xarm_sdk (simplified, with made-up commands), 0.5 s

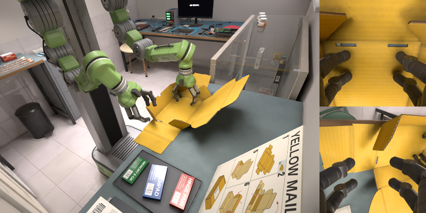R 529 -190 121, 26 41 -87, -13 91 39, 50, tips 19 -33 147, 18 33 147, -18 33 147, -18 -33 147. L 568 71 18, 1 0 -100, 100 -2 1, 66, tips 19 41 147, 18 -41 146, -18 -41 146, -18 41 146. Base. Camera 895 -583 544, -48 63 -61, 83 54 -10
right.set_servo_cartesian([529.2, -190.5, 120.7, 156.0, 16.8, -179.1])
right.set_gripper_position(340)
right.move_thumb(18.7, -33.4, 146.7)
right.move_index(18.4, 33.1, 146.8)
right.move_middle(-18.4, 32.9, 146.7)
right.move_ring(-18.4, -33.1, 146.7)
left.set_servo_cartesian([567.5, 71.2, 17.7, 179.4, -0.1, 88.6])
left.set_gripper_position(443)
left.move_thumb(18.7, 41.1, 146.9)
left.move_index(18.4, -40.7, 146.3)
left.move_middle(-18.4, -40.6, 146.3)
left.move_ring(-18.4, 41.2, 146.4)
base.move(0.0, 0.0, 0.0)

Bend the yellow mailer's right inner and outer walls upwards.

right.set_servo_cartesian([481.7, -272.6, 35.0, 138.3, 21.8, -181.0])
right.set_gripper_position(336)
right.move_thumb(18.6, -33.2, 146.7)
right.move_index(18.4, 32.7, 146.9)
right.move_middle(-18.4, 33.0, 146.9)
right.move_ring(-18.4, -32.8, 147.0)
left.set_servo_cartesian([567.0, 70.9, 3.2, 177.9, -0.2, 89.1])
left.set_gripper_position(342)
left.move_thumb(18.7, 41.3, 146.9)
left.move_index(18.4, -31.2, 146.8)
left.move_middle(-18.4, -33.5, 147.6)
left.move_ring(-18.4, 41.3, 146.4)
base.move(-0.1, 0.0, 0.0)
